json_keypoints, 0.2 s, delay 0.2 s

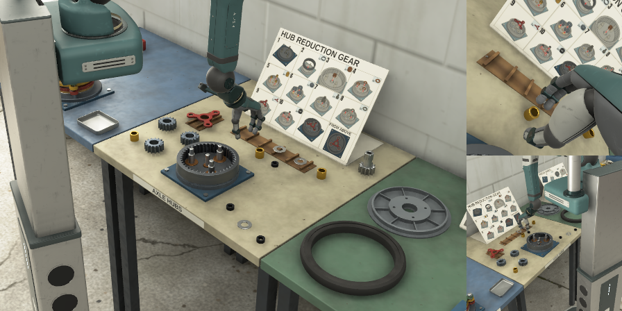R 505 135 94, -1 0 -100, 97 26 -1, 40, tips 15 18 124, 24 73 125, 6 74 125. Base. Camera -263 -1368 1084, 37 76 -54, 91 -42 3
{"arm": {"points": [506.5, 134.8, 213.8, 476.3, 127.0, 94.1, 534.6, 142.4, 93.5], "thumb": [15.4, 18.5, 124.5], "index": [23.6, 73.2, 125.4], "middle": [6.5, 74.3, 125.4]}, "base": [0.0, 0.0, 0.000]}

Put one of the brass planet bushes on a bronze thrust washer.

{"arm": {"points": [552.2, 130.4, 173.1, 526.9, 124.0, 53.2, 577.2, 136.0, 53.1], "thumb": [15.4, 25.6, 124.0], "index": [23.6, 68.8, 125.3], "middle": [6.5, 69.6, 124.9]}}
